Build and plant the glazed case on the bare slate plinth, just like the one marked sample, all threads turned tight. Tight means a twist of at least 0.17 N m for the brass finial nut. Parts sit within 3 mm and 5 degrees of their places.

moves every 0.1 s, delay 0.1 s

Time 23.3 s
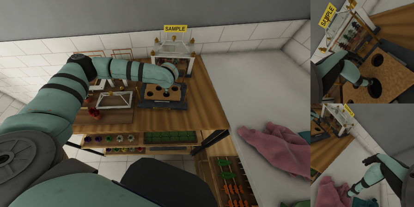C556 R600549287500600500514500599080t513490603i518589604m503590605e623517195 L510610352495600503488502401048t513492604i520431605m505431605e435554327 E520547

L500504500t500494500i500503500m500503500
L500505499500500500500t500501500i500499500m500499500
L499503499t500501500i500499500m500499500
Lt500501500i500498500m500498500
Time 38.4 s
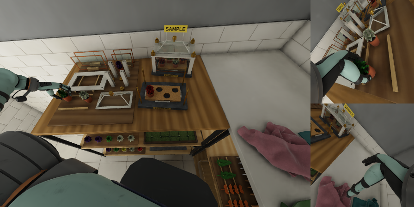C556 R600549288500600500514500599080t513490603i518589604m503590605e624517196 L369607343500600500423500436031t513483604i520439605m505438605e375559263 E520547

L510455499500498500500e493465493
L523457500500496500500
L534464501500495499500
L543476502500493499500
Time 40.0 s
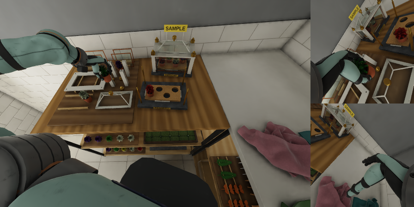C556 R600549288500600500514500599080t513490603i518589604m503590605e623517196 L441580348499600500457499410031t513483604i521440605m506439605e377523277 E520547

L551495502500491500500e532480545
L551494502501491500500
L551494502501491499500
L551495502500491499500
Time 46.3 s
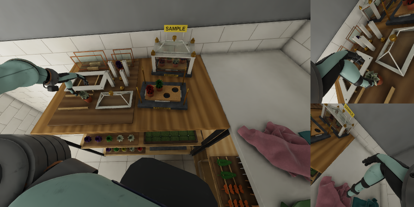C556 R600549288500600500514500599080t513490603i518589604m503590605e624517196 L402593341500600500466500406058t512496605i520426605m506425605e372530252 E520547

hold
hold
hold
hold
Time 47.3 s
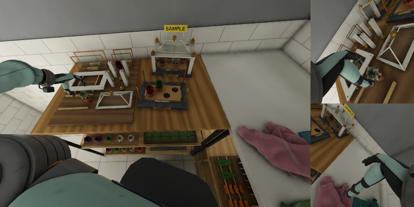C556 R600549288500600500514500599080t513490603i518589604m503590605e623517196 L399593340500600500465500406058t512496605i520426605m506425605e371531251 E520547

L500520499e501491509
L500526498501500500500e502488514
L500528498t500498500i500503500m500503500e503490518
L500523499t500492500i500509500m500508500e503491518
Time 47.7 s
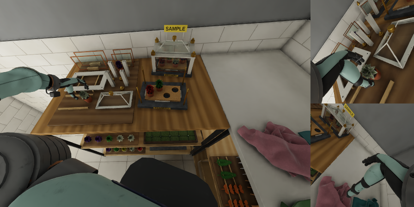C556 R600549288500600500514500599080t513490603i518589604m503590605e624517196 L399601340500600500465500406058t512496605i520426605m506425605e372528255 E520547

L500516499t500489500i500512500m500512500e503494516
L500508499t500489500i500512500m500512500
Lt500490500i500505500m500505500
Lt500497500i500504500m500505500
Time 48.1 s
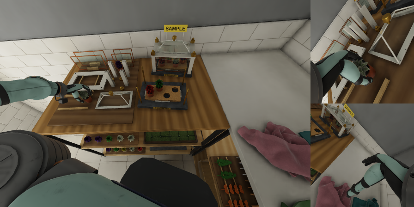C556 R600549288500600500514500599080t513490603i518589604m503590605e623517196 L399609340500600500465500406038t512487605i520437605m506436605e373525260 E520547

Li500501500m500501500
L500498499t501494498i499505499m500505498
Lt501486497i499507499m499507498
L500497499t501485497i499508499
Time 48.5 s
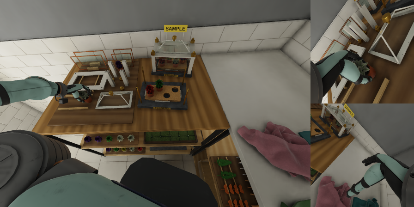C556 R600549288500600500514500599080t513490603i518589604m503590605e623517196 L399609340500600500465500406034t513485605i520438605m506438605e373525261 E520547

L502488499t501484497i499509498m500509498
L507479500i499510498
L521475503
L536474505i499509498
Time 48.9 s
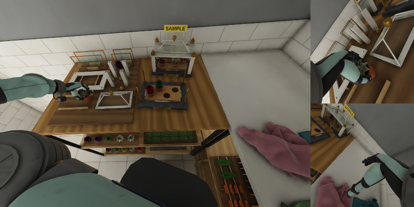C556 R600549288500600500514500599080t513490603i518589604m503590605e624517196 L402604341500600500465500406032t513484604i520440605m506439605e373524259 E520547

L544473507
L547473508
L548474508
L548474507
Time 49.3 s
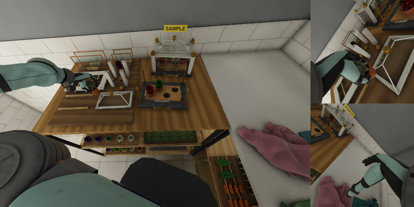C556 R600549288500600500514500599080t513490603i518589604m503590605e623517196 L419594344499600500465500406032t513484604i520440605m506439605e374522264 E520547

L548475506500501499500
L549476505
L550478504
L551481502
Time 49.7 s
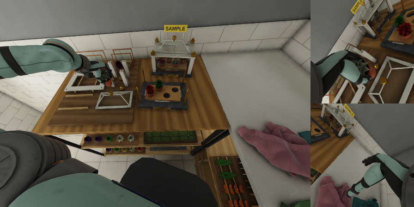C556 R600549288500600500514500599080t513490603i518589604m503590605e623517196 L440583347500600500465500406032t513484604i520440605m506439605e378521277 E520547

L552484500e524494541
L552487498e530491541
L553490495e534490540
L553494493e538491538
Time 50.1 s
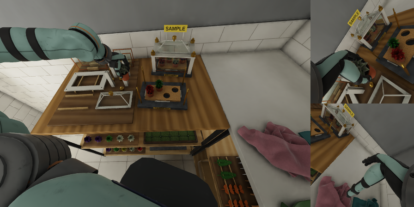C556 R600549288500600500514500599080t513490603i518589604m503590605e623517196 L463577347500600500465500406032t513484604i520440605m506439605e388519295 E520547

L553496491
L553499490
L552502490
L550507490
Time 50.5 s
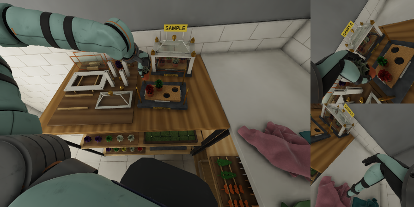C556 R600549287500600500514500599080t513490603i518589604m503590605e623517196 L490576343499600500465500406032t513484604i520440605m506439605e412514314 E520547

L543520491
L534533493
L519541496
L506543498
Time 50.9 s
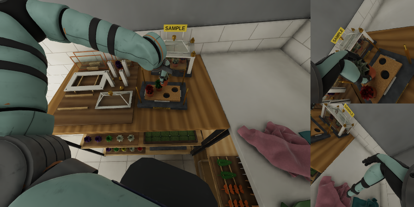C556 R600549287500600500514500599080t513490603i518589604m503590605e623517196 L507584340499600500465500406032t513484604i520440605m506439605e427517322 E520547

L500536498e508523508
L498524499e506513504
L498511500e501508502
L498502499e498505501
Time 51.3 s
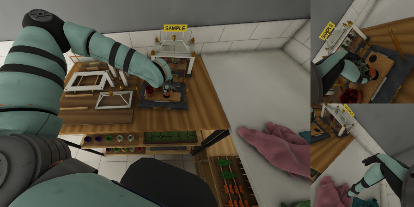C556 R600549287500600500514500599080t513490603i518589604m503590605e623517195 L509600340500600500465500406032t513484604i520440605m506439605e433526325 E520547

Le500501500
hold
hold
hold
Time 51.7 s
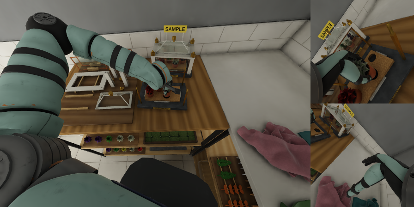C556 R600550288500600500514500599080t513490603i518589604m503590605e623517196 L509602340500600500465500406032t513484604i520440605m506439605e432527325 E520547

hold
hold
L498499500
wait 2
L499498499
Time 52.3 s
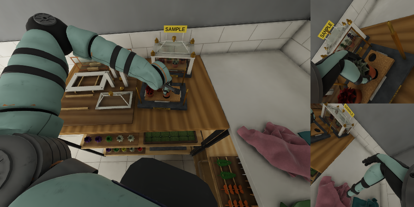C556 R600550288500600500514500599080t513490603i518589604m503590605e623517196 L509602340500600500465500406032t513484604i520440605m506439605e432527325 E520547

hold
L499500499
L500504499
L500506499
L499507500
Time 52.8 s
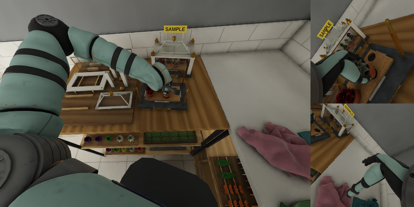C556 R600550288500600500514500599080t513490603i518589604m503590605e623517196 L509603340500600500465500406032t513484604i520440605m506439605e433528326 E520547

L499507500t501492499i499504499m500505499
L499507499t501500500i500501500m500501500
L499505499t500501500i500499500m500499500
Lt500501500i500498500m500498500
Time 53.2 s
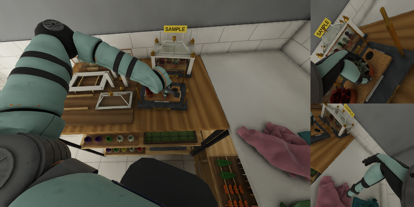C556 R600550288500600500514500599080t513490603i518589604m503590605e623517196 L509607340500600500465500406034t513485604i520439605m506439606e433531326 E520547

Lt500501500i500497500m500497500
Lt500502500i500497500m500497500
Lt500508500i500491500m500492500
Lt500510500i500490500m500490500
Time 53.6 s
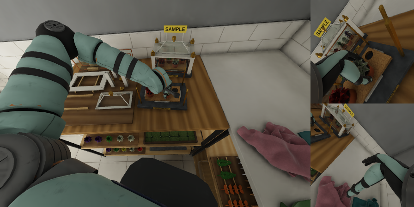C556 R600550288500600500514500599080t513490603i518589604m503590605e623517196 L509607340500600500465500406039t513487604i520436605m506435606e433531326 E520547

Lt500507500
hold
L499495499
L499486499
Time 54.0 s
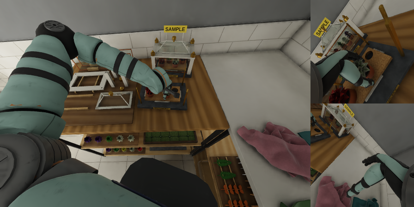C556 R600550288500600500514500599080t513490603i518589604m503590605e623517196 L509607340500600500465500406056t513495604i520427605m506426606e433531326 E520547

L498474500
L497461501500499500500
L494453503500496500500t500501500i500499500
L485452510500491500500
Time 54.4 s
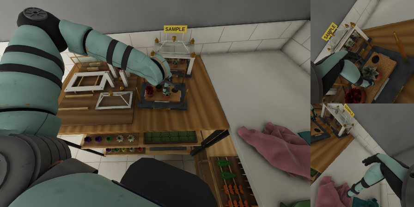C556 R600550288500600500514500599080t513490603i518589604m503590605e623517196 L508594341500600500466500406056t513495604i520427605m506426606e431525325 E520547

L477457517500487500500
L472468522500484500500
L469478524500482500500
L467484524500481501500
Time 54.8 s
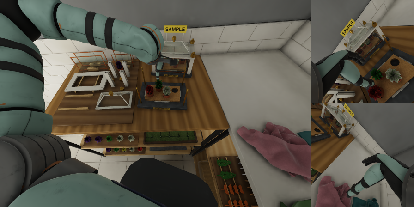C556 R600550288500600500514500599080t513490603i518589604m503590605e623517196 L498578349501600500486501401057t513496604i520426605m506426606e423515320 E520547

L467487525500481501500
L468490525500481500500e493494494
L468492524500480500500
L468494524500480501500
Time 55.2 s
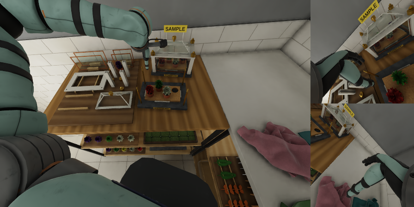C556 R600549287500600500514500599080t513490603i518589604m503590605e623517196 L484573360501600500516500401057t513496604i520426605m506426606e418511316 E520547

L468496524501481501500
L468498524501481501500
L468501524500481501500
L469504524500481500500
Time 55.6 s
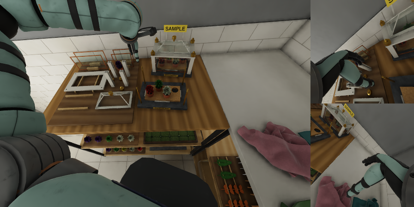C556 R600549287500600500514500599080t513490603i518589604m503590605e623517196 L470572371500600500544500410057t513496604i520426605m506426606e416511315 E520547

L469506524501481500500
L469508524501482501500
L468510524501482501500
L468512524501481500500
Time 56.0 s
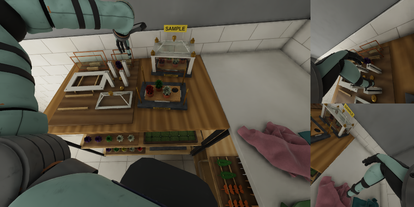C556 R600549287500600500514500599080t513490603i518589604m503590605e623517195 L457575383500600500568499427057t513496604i520426605m506426606e417514316 E520547

L469513524501481500500
L469513524501481501500
L469515523501482501500
L472519521501483500500
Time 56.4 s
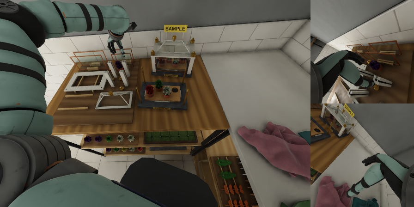C556 R600549287500600500514500599080t513490603i518589604m503590605e623517195 L443582394500600500586500450057t513496604i520426605m506426606e421519320 E520547

L477522518501486500500
L487522510501492501500
L495518503
L499509500
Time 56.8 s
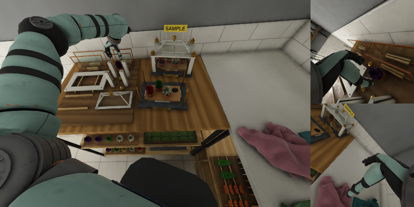C556 R600549287500600500514500599080t513490603i518589604m503590605e623517195 L435591400500600500594500465057t513496604i520426605m506426606e427528324 E520547

hold
L500499498
hold
L500501499
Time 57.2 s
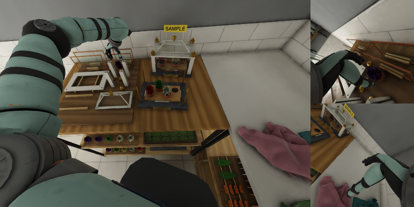C556 R600549287500600500514500599080t513490603i518589604m503590605e623517195 L435593400500600500594500465057t513496604i520426605m506426606e428530325 E520547

L500507499
L499514499
L499521500
L500523500
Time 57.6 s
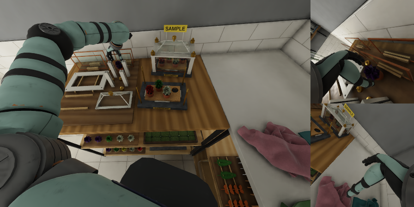C556 R600549287500600500514500599080t513490603i518589604m503590605e623517195 L434598401500600500594500465057t513496604i520426605m506426606e428532325 E520547

L500521499
L500517499t500496500i500504500m500504500
L500513499t500490500i500509500m500510500e508508502
L499509498t500488500i500512500m500512500
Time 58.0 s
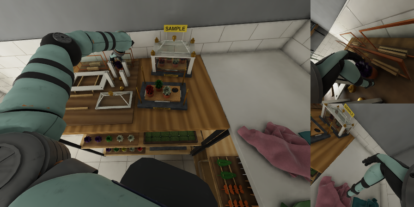C556 R600549287500600500514500599080t513490603i518589604m503590605e623517195 L435608401500600500594500465054t513495604i520428605m506428606e430538326 E520547

L500503499t500488500i500511500m500511500
Lt500497500i500505500m500506500
Lt500501500m500501500
Lt500495499i499503499m499503498
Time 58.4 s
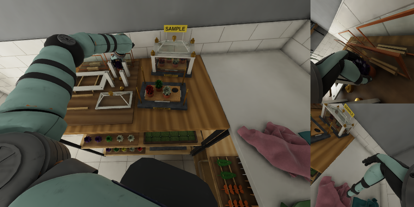C556 R600549287500600500514500599080t513490603i518589604m503590605e623517195 L435610401500600500594500465035t513486605i521438606m506438606e431539327 E520547

Lt501488498i499506499m499506498
Lt501483497i499507499m499507498
Lt501485497i499507499
L499498498t501484497i499509498m500508498
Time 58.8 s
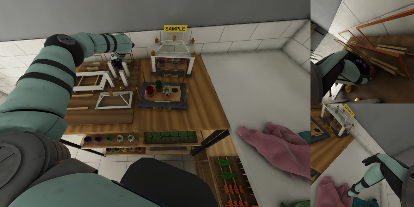C556 R600549287500600500514500599080t513490603i518589604m503590605e623517195 L435610401500600500594500465032t513484604i520439605m505439605e431539327 E520547

L500498498i499510498m500509498
hold
L500498498
hold
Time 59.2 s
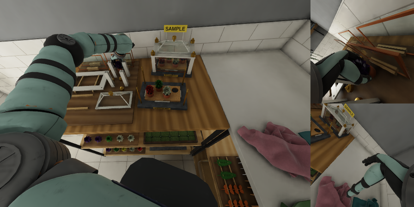C556 R600549287500600500514500599080t513490603i518589604m503590605e623517195 L435610401500600500594500465031t513484604i520439605m505440605e431539327 E520547

hold
L500488499
L500477499
L499465498
L500455498
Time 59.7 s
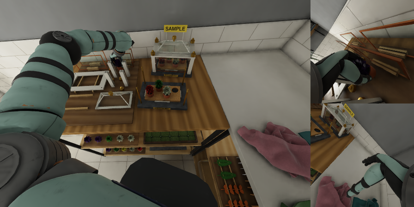C556 R600549287500600500514500599080t513490603i518589604m503590605e623517195 L435605401500600500594500465031t513484604i520439605m505440605e430536326 E520547

L505451495499501499500
L511451492499504500500
L520456486500507500500
L529464481500510500500
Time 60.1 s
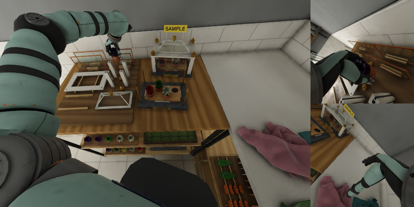C556 R600549287500600500514500599080t513490603i518589604m503590605e623517195 L438585399500600500593500462031t513484604i520439605m505440605e427525323 E520547

L537473477499513500500e501478493
L541481474499514500500
L543485473500515500500
L543488473500515500500
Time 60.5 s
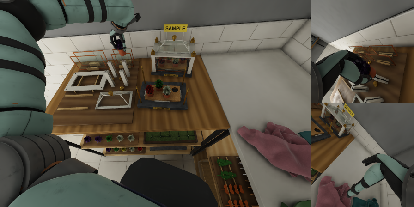C556 R600549287500600500514500599080t513490603i518589604m503590605e623517195 L453572390500600501584500446031t513484604i520439605m505440605e425514320 E520547

L544491473499515500500
L545494472499516500500t500483496
L545498472499516499500
L544501473499515499500
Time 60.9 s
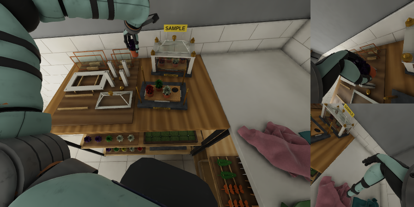C556 R600549287500600500514500599080t513490603i518589604m503590605e623517195 L472569378499600501569501427031t513484604i520439605m505440605e428509318 E520547

L544505473499515500500
L543508473499516500500
L542511473500516499500
L542513474500515499500
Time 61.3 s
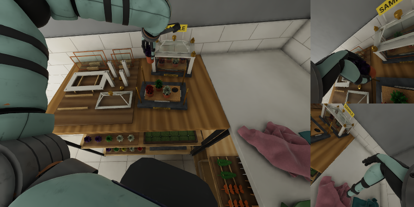C556 R600549287500600500514500599080t513490603i518589604m503590605e623517195 L492571366499600500550501413031t512484604i520440605m505440606e436508319 E520547

L541515474500514499500
L539519475499514499500
L535526478499513500500
L529533481500511500500
